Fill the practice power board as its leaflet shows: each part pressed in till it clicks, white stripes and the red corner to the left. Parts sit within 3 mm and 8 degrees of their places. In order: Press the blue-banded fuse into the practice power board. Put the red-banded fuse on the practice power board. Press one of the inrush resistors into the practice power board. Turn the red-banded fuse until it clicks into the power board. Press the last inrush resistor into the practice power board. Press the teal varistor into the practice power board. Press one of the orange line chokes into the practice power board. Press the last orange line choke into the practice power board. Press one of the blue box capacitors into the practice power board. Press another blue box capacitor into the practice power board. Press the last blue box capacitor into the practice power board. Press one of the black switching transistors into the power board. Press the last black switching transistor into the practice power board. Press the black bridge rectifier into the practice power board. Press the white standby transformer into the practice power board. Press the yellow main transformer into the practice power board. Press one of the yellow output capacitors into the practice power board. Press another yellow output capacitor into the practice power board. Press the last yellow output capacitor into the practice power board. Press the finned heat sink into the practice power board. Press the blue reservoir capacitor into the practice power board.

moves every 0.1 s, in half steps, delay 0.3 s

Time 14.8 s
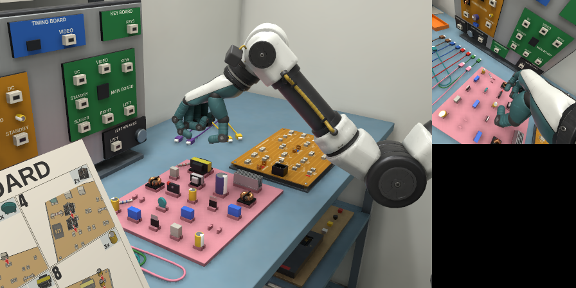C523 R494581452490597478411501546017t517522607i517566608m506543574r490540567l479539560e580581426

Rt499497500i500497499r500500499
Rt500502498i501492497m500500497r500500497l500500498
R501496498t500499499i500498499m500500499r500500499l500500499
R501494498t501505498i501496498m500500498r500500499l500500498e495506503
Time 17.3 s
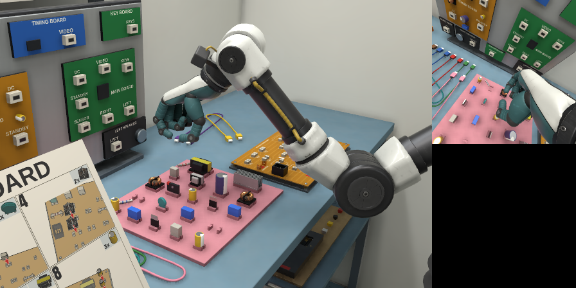C523 R481582452487597481419501559007t517531606i518563607m506543574r490540566l479539560e564582423

R444582495502520501500
R467590496502516501500
R484586497502512501500
R495572496
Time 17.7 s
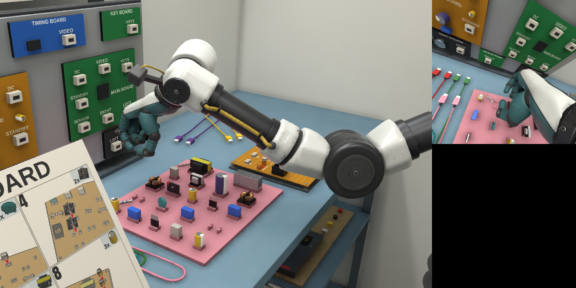C523 R463593452486598485432501573007t517531606i518563607m506543574r490540566l479539560e560574422

R500554497
R501530498
hold
hold
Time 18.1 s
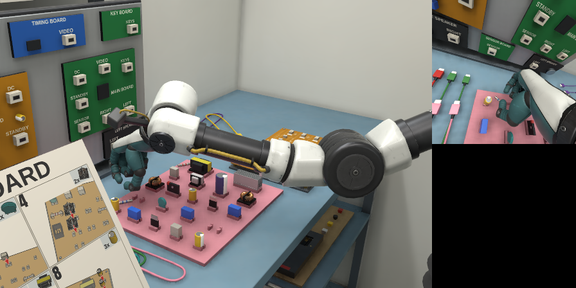C523 R460609452485598487437501577007t517531606i518563607m506543574r490540566l479539560e561576421

hold
R502500501
R500506506
R502510507
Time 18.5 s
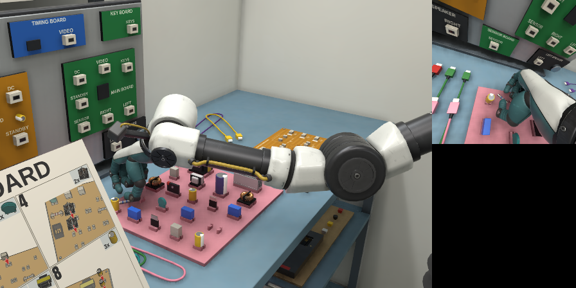C523 R460612452484598487437500577007t517531606i518563607m506543574r490540566l479539560e561576422

R502512501499500502500
R503514497
R503514497
R501508498
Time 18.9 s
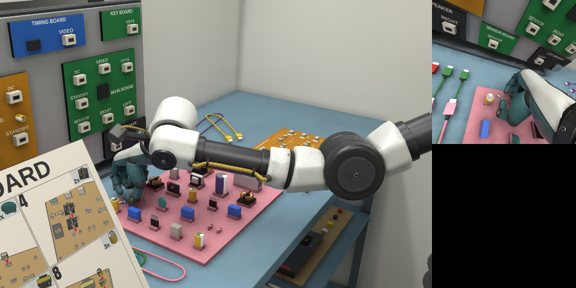C523 R459615453484598486437501577007t517531606i518563607m506543574r490540566l479539560e561577422

R501504498
hold
hold
R503500497t500505500i500496500
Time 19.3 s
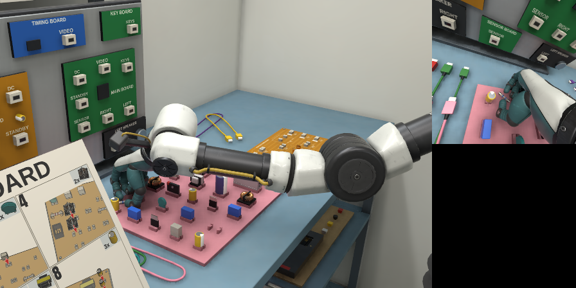C523 R459617453484598486437500577007t517531606i518563607m506543574r490540566l479539560e561577423

R503502497
Ri500496500
Ri501495500
hold
Rt500498500i501495500
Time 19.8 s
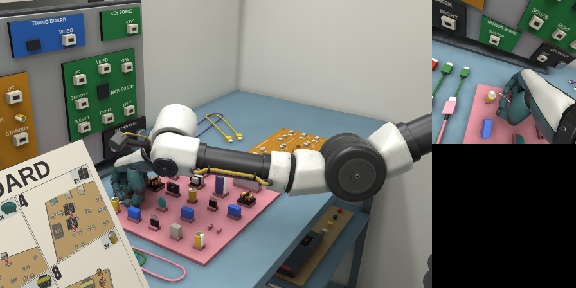C523 R459617453484598486437500577002t518534606i518559607m506543574r490540566l479539560e561577422

R503502500t500497500i500496500
Ri500496500
Rt500499500i499500500
Rt500503499i500499499m500500499r500500499l500500499
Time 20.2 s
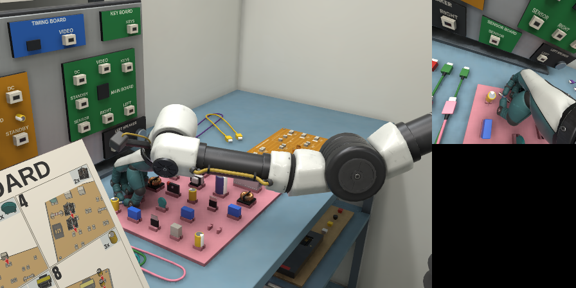C523 R459617453484598486437500577000t518534606i519555607m506543574r490540566l479539560e561577423

R504500495t500504499i500498499m500500497r500500497l501500497
hold
Ri500497499m500500497r500500497
Rt500503499m500500497r500500497l500500498
